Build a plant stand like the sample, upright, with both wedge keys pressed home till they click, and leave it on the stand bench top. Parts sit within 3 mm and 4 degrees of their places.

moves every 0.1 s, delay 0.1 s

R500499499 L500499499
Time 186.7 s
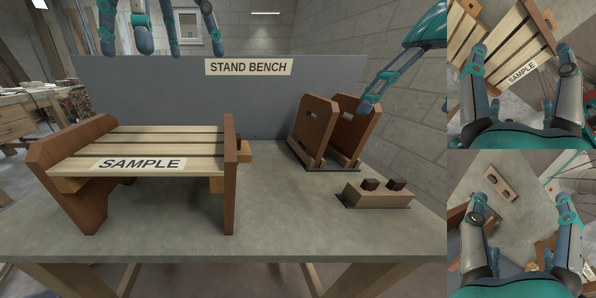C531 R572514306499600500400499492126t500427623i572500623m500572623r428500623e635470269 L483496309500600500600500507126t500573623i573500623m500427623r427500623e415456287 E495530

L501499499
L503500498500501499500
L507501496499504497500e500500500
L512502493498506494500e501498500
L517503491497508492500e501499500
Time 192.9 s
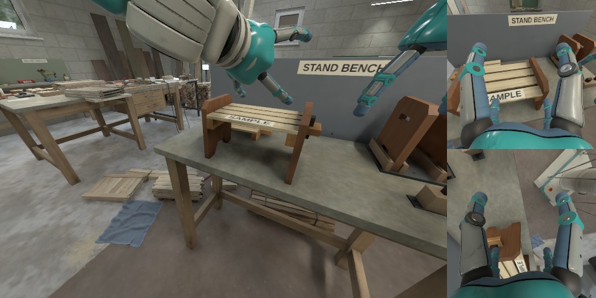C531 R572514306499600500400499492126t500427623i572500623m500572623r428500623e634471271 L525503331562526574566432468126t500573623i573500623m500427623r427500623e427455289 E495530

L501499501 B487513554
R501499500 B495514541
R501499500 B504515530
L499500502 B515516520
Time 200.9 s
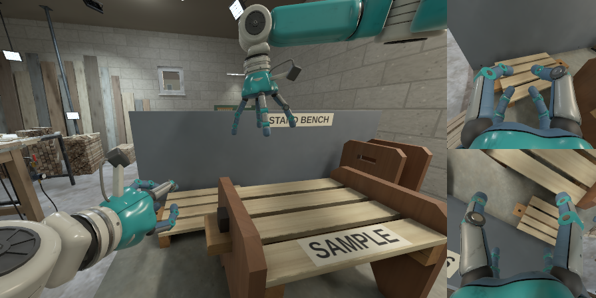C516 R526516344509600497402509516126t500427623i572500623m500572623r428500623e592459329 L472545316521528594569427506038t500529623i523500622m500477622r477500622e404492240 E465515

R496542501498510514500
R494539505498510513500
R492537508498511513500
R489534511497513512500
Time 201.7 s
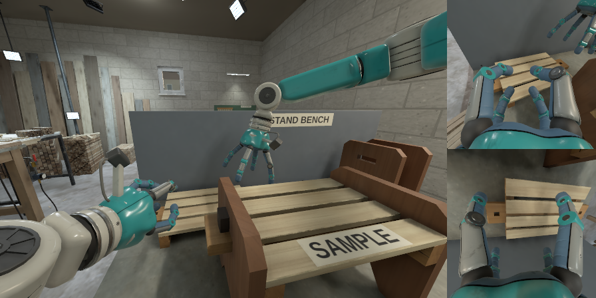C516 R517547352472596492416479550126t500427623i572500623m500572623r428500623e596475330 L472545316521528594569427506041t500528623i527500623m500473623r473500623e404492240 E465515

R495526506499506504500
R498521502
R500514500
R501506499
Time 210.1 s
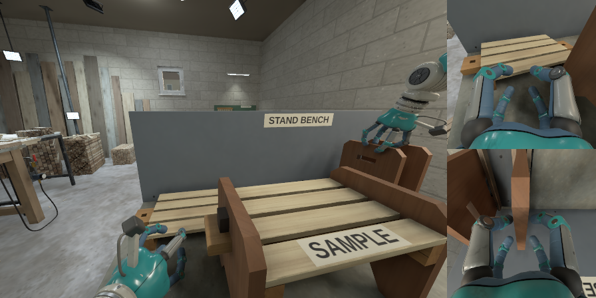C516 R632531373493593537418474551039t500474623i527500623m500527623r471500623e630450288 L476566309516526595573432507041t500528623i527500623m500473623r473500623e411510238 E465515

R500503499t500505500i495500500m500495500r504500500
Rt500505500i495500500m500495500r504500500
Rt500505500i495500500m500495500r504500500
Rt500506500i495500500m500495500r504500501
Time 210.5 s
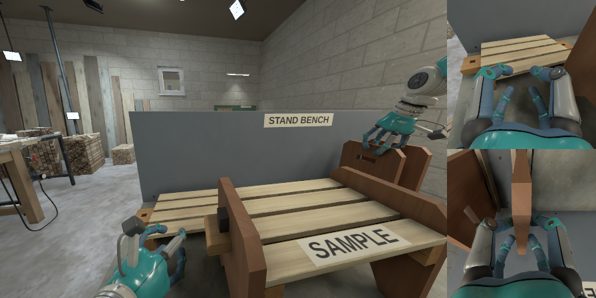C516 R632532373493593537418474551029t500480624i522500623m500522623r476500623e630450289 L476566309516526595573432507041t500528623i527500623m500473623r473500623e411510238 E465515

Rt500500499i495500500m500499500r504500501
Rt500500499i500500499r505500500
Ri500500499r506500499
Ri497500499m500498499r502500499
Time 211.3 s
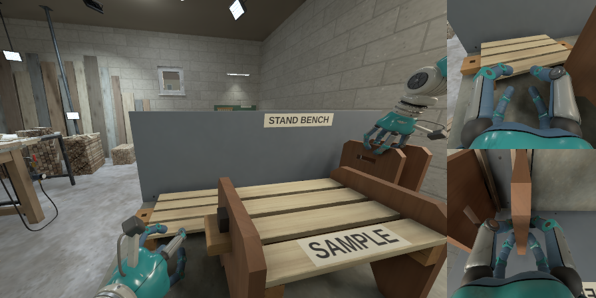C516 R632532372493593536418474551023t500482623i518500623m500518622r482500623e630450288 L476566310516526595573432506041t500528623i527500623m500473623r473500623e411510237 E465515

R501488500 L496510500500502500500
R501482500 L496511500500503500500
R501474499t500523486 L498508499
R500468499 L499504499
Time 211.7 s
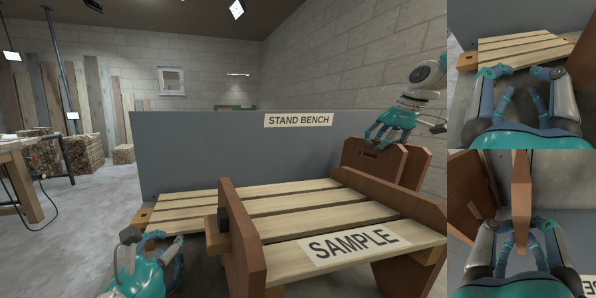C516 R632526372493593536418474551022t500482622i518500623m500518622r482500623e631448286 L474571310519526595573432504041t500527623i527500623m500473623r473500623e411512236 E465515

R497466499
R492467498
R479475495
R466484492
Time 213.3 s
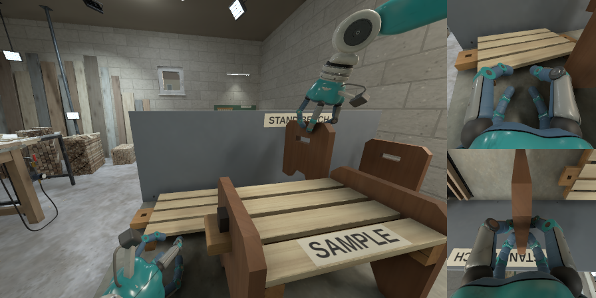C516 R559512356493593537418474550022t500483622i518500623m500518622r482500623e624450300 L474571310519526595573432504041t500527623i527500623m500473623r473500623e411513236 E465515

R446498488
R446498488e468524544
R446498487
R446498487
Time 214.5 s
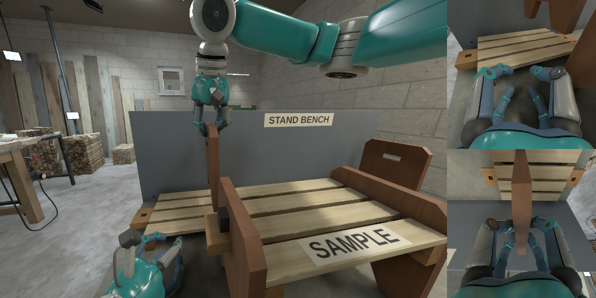C516 R487512340493593536418474551022t500483622i518500623m500518622r482500623e561471336 L474571310519526595573432504041t500527623i527500623m500473623r473500623e411513236 E465515

R447497487501499501500m501468477
R447497487m501468477
R447498487m501468477
R447498487m501468477
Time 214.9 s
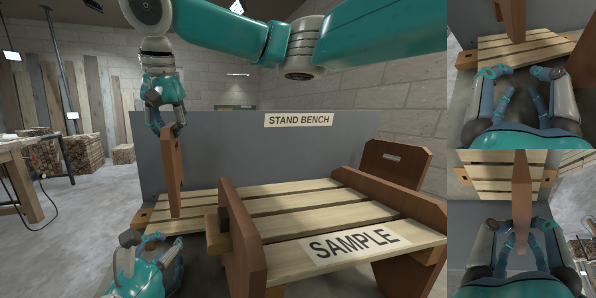C516 R464512335493593537418474550022t500483622i518500623m500518622r482500623e537472332 L474571310519526595573432504041t500527623i527500623m500473623r473500623e411513236 E465515

R448497487m501468477e452494478
R451497488m501468477
R457497489m501468477
R464498491m502468477
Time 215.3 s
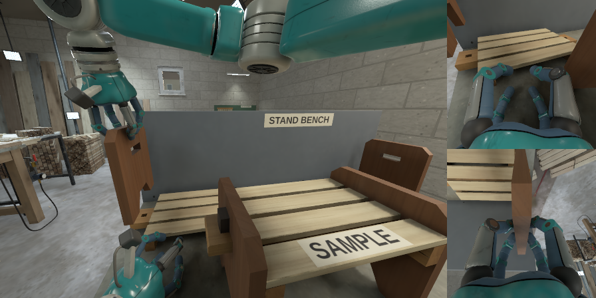C516 R442513330493593536417474550022t500483622i518500623m500518622r482500623e517471322 L474572310519526595573432504041t500527623i527500623m500473623r473500623e411513236 E465515

R472497494m502468477
R480497495m502468477
R489497497m502468477
R496497498m502468477
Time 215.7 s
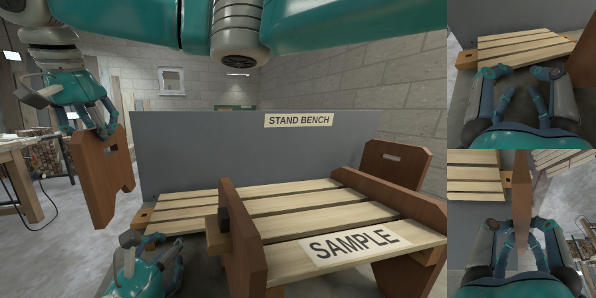C516 R432513328493593536417474550022t500483622i518500623m500518622r482500623e508470314 L474572310519526595573432504041t500527623i527500623m500473623r473500623e411513236 E465515

Rm502468477
Rm502468477
Rm502468477
Rm502468477
Rm502468477
Rm502468477
R502497499m502468477
Rm502468477
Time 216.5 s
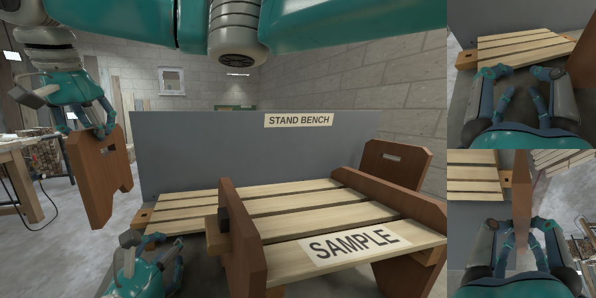C516 R432513328492593537418473550022t500483622i518500623m500518622r482500623e508470314 L474572310519526595573432504041t500527623i527500623m500473623r473500623e411513236 E465515

R501497498m502468477
Rm502468477
Rm502468477
R501497499m502468477
Rm502468477 L502498502
Rm502468477r533500476 L504499507
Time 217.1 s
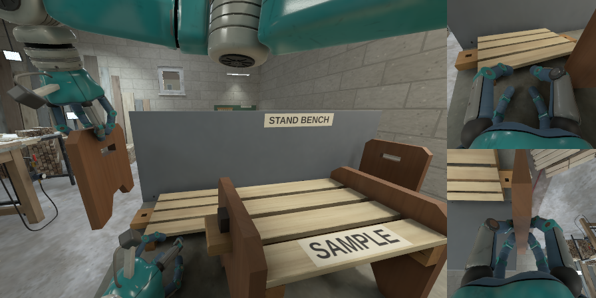C516 R432512328492593537418473550022t500483622i518500623m500518622r482500623e508470314 L474572310519526595573432504041t500527623i527500623m500473623r473500623e412513236 E465515

Rm502468477 L508499513
Rm502468477 L511500518500501500500
Rm502468477 L511499522
Rm502468477 L509499526
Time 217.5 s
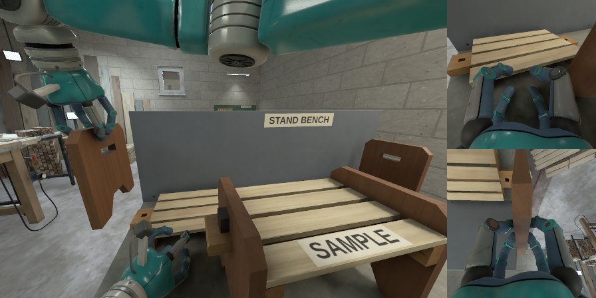C516 R432512328492593537418474550022t500483622i518500623m500518622r482500623e508470314 L478572317520526594573432503041t500527623i527500623m500473623r473500623e417513239 E465515

Rm502468477 L508499529
Rm502468477 L508499530
Rm502468477 L507498526
Rm502468477 L505498520
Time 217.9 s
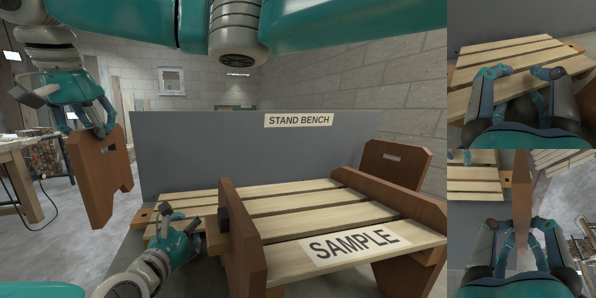C516 R432512328492593537418474550022t500483622i518500623m500518622r482500623e508470314 L482572329520526594573432503041t500527623i527500623m500473623r473500623e426514243 E465515

Rm502468477 L503498512
Rm502468477 L502499505
Rm502468477
Rm503468477
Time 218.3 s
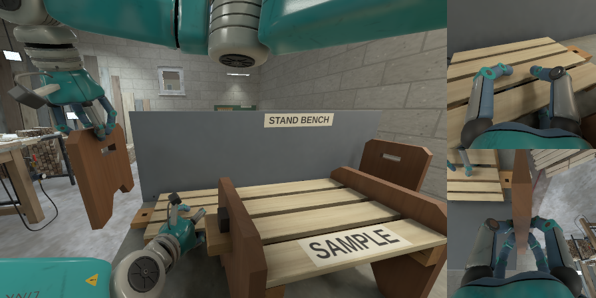C516 R432512328492593537418473550022t500483622i518500623m500518622r482500623e508470314 L483572334520526594573432503041t500527623i527500623m500473623r473500623e429514244 E465515

Rm503468477
Rm503468477
Rm503468477
Rm503468477 Lt500495500i495500500m500504500r505500500
R501498499t501522486m503468477
R501499499t501522486m503468477 Lt500495500i495500500m500505500r505500500
R501500499t501522486m503468477 Lt500495500i495500500m500505500r505500500
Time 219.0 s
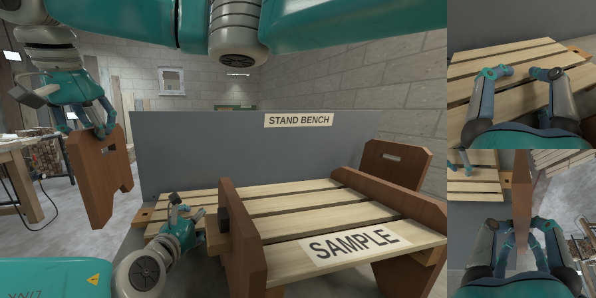C516 R432513328492593537418474550022t500483622i518500623m500518622r482500623e509471314 L483572334520526594573432503034t500523623i524500623m500476623r476500623e429515244 E465515

R501500499t501522486m503468477 Lt500495500i495500500m500505500r505500500
R500499498t501522486m503468477 Lt500495500i495500500m500505500r505500500
Rt501522486m503468477 Lt500495500i495500500m500505500r505500500
Rt501522486m503468477 Lt500495500i495500500m500505500r505500500
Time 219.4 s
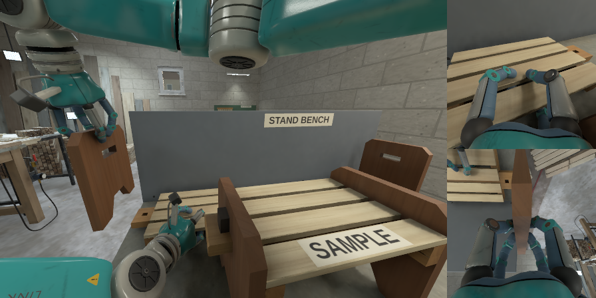C516 R432514328492593536418474550022t500483622i518500623m500518622r482500623e508471314 L483572334520526594573432503023t500518623i519500623m500481623r482500623e429515243 E465515

R501498499t501522486m503468477 Lt500500499i495500500m500499500r505500500
Rt501522486m503468477 Li500500499r505500500
Rt501522486m503468477 Lt500501499r505500500
R501497499t501522486m503468477 Lr506500500
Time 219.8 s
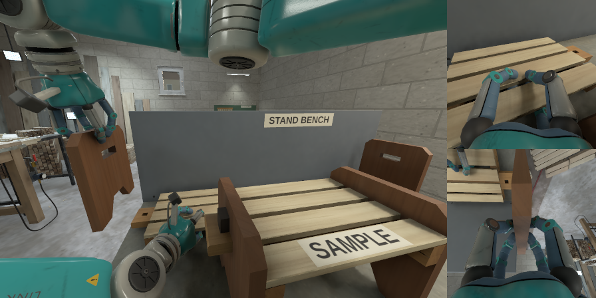C516 R432514328492593537418473550022t500483622i518500623m500518622r482500623e508471314 L483572334520526594573432503023t500518623i517500623m500481623r487500624e429515243 E465515

Rt501522486m503468477 L500496499501500500500r504500499
Rt501522486m503468477 L500493498504500500500t500491496i486500494m500514494r513500492
Rt501522486m503468477 L501489498507500499500t500483491i475500486m500525486r525500482
R501498499t501522486m503468477 L501486497509500498500t500478485i468500476m500532476r533500471e499502498
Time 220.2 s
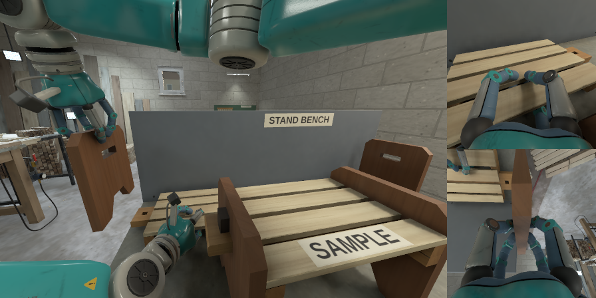C516 R432514328492593536418474550022t500483622i518500623m500518622r482500623e509471314 L483570334521520596572431499012t500512621i514500622m500486621r490500623e429515243 E465515

R501502498t501522486m503468477 L501483497510500498500t500482487i469500476m500529478e498501499
R501509498t501522486m503468477 L500478497509500498500t500481487i470500477m500527479r532500473
R501516499t501522486m503468477 L499472498508499498500m500527480
R501519499t501522486m503468477 L498465498507499499500
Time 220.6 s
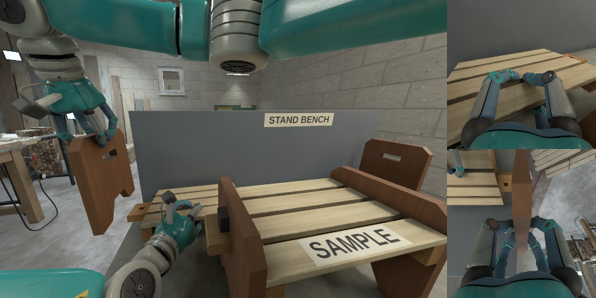C516 R433518328492593537418474550022t500483622i518500623m500518622r482500623e509474315 L482561333521508598570429491011t500512621i513500622m500488620r490500623e426514243 E465515

R501521498t501522486m503468477 L498462498505499500500
R500522498t501522486m503468477 L497461499504499499500
R500519498t501522486m503468477 L497464498504499499500
R501515498t501522486m503468477 L498468498
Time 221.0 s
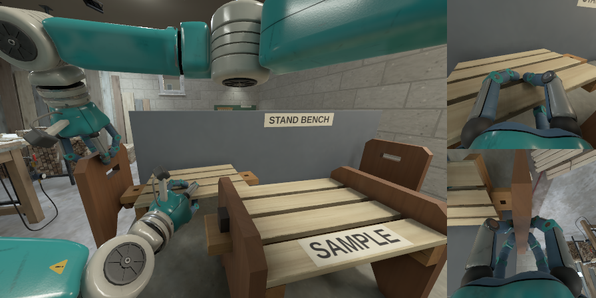C516 R432528328492593536418474550022t500483622i518500623m500518622r482500623e509480315 L481546333519503598570429488011t500512621i513500622m500488620r490500623e420507244 E465515

R501509499t501522486m503468477 L500476499502499500500
R501503499t501522486m503468477 L501485499
R501499499t501522486m503468477 L501492499
Rt501522486m503468477 L500495499502500500500
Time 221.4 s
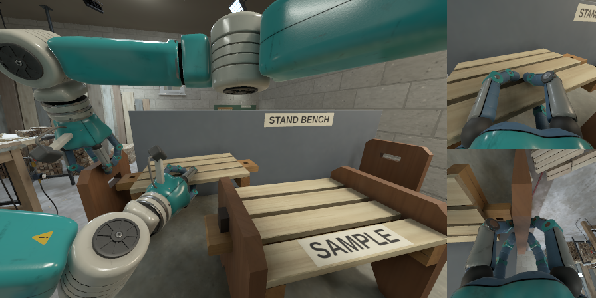C516 R432532328492593537418474550022t500483622i518500623m500518622r482500623e509481314 L480540333518502598570429488011t500512621i513500622m500488620r490500623e418503244 E465515

Rt501522486m503468477
Rt501522486m503468477
Rt501522486m503468477
Rt501522486m503468477
Rt501522486m503468477
Rt501522486m503468477
Rt501522486m503468477
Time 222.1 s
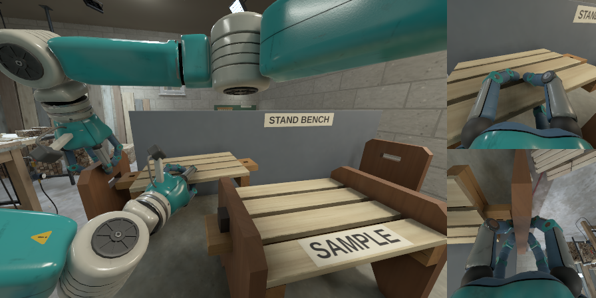C516 R432532328492593537418474550022t500483622i518500623m500518622r482500623e509481314 L480540333518501598570429488011t500512621i513500622m500488620r490500623e418503244 E465515

Rt501522486m503468477
Rt501522486m503468477 L501497498
Rt501522486m503468477
Rt501522486m503468477
R501497499500499501500t501522486m503468477e501496502 L501497499501500501500
R502496500500498502500t501522486m503468477 L501497499501500503500
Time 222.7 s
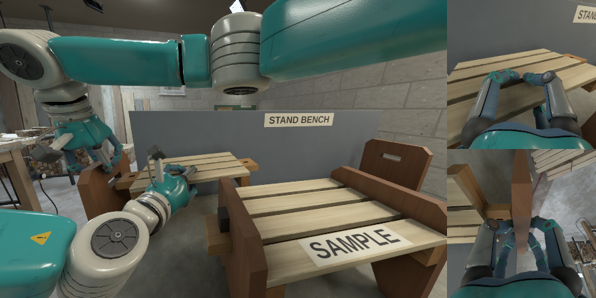C516 R432532328492593536418473550022t500483622i518500623m500518622r482500623e509481315 L480540332518501598570429488011t500512621i513500622m500488620r490500623e418503244 E465515

R503496501499498502500t501522486m503468477 L501497499500500503500
R502497500499498502500t501522486m503468477 L501498499500500502500
Rt501522486m504468477
Rt501522486m504468477 L501497499501500501500
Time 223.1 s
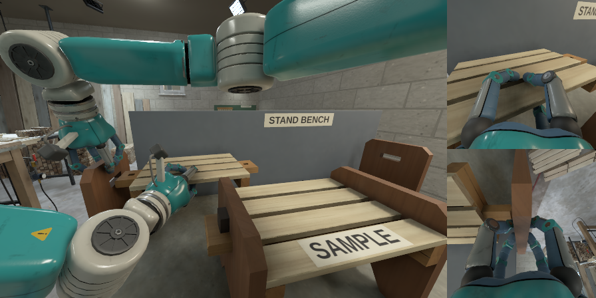C516 R433531329488593535417472548022t500483622i518500623m500518622r482500623e511481317 L480540332518503598572432488011t500512621i513500622m500488620r490500623e418502245 E465515

Rt501522486m504468477
Rt501522486m504468477
Rt501522486m504468477
R502497499t501522486m504468477
R504498499500499500500t501522486m504468477
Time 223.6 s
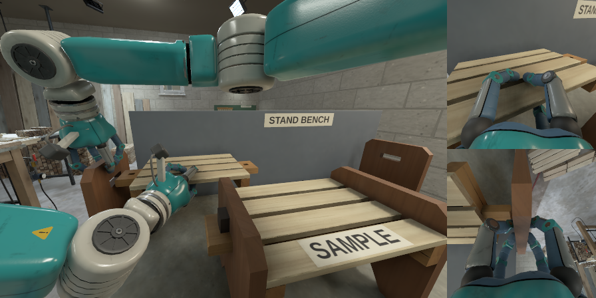C516 R433531329488593535417472548022t500483622i518500623m500518622r482500623e512481317 L481540333518503598573432488011t500512621i513500622m500488620r490500623e418502245 E465515

R507498500t501522486m504468477r532500476
R509498501t501522486m504468477
R512498502t501522486m504468477
R515498502t501522486m504468477
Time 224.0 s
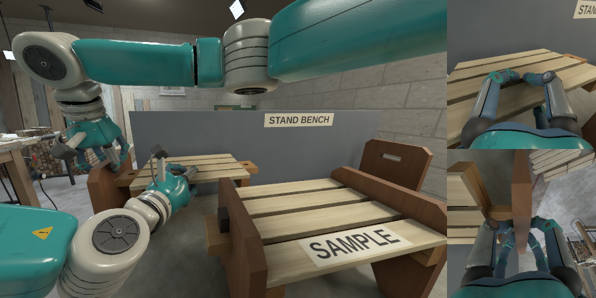C516 R436532330488593535416472547022t500483622i518500623m500518622r482500623e515481320 L481540332518503598573432488011t500512621i513500622m500488620r490500623e418502245 E465515

R519498503t501522486m504468477
R521498503t501522486m504468477
R519498503t501522486m504468477
R516498502t501522486m504468477
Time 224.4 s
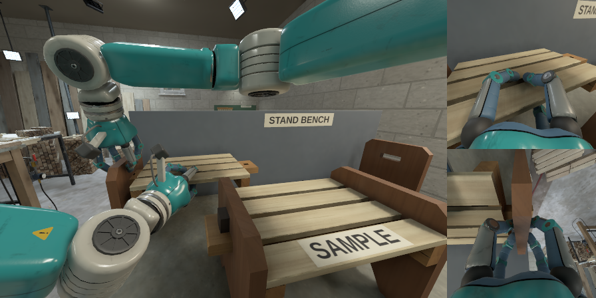C516 R444532332488593535417472547022t500483622i518500623m500518622r482500623e522482325 L481540332518503598573432488011t500512621i513500622m500488620r490500623e418502245 E465515

R512498501t501522486m504468477
R509499500t501522486m504468477 L500498499
R505501499t501522486m504468477 L500500499
R502503499501500499500t501522486i466500475m504468477 L500501498
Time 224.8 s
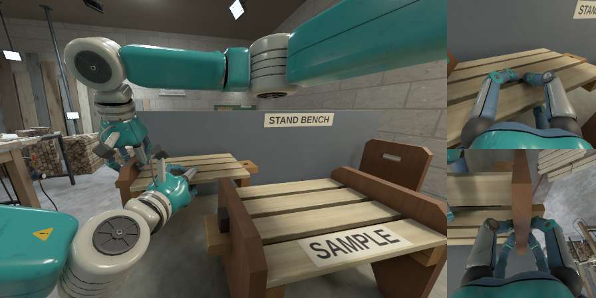C516 R448532332488593535417471547022t500483622i518500623m500518622r482500622e526482327 L481540332518503598572432488011t500512621i513500622m500488620r490500623e418502245 E465515

R501504499t501522486m504468477 L499501499e501499501
R501504498501500499500t501522487m504468477 L499500499
R501504498501500499500t501522487m504468477
Rt501522487m504468477
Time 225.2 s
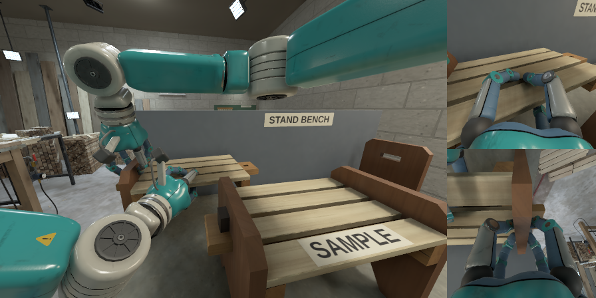C516 R448534332489593536416472547022t500483622i518500623m500518622r482500622e525483326 L481542332518503598572432489011t500512621i513500622m500488620r490500623e419502245 E465515

Rt501522487m504468477
Rt501522487m504468477
Rt501522487m504468477
Rt501522487m504468477
R501501499t501517491i473500483m502474484r526500484
Rt500506498i490500496m501490496r510500496
R501500499t500499500i501500500m500501500r499500500
R500500498t500498500i502500500m500502500r498500500
R500499498t500497500i503500500m500503500r497500500
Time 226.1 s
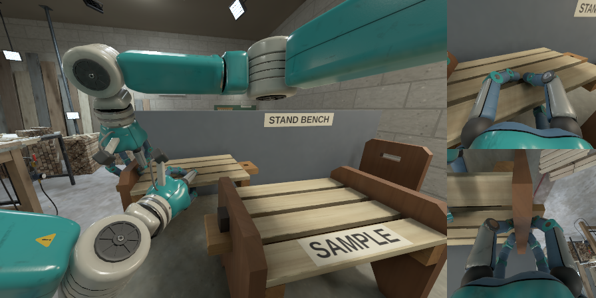C516 R448534332489593536416472547026t500481623i520500623m500520623r481500623e525483326 L481541332518503598572431488011t500512621i513500622m500488620r490500623e419502245 E465515

R500498499t500496500i503500500m500503500r496500500
R501496499t500487500i513500500m500512500r487500500 L501497499
R501489498t500485500i518500499m500517499r485500500
R502480499t500489500i513500500m500512500r488500500
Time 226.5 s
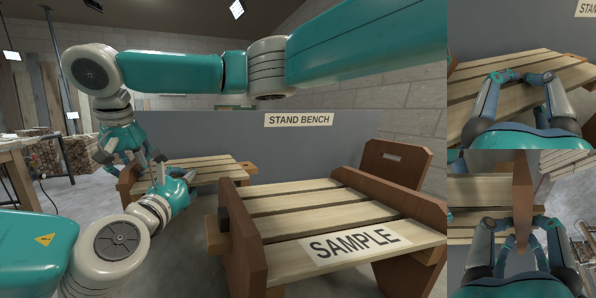C516 R448534332490593536416472547042t500472623i527500623m500527623r473500623e525482326 L480541333518503598572432489011t500512621i513500622m500488620r490500623e419502245 E465515

R505474500i506500500m500506500r494500500
R511472501e510483506
R523476503499500499500
R534481506
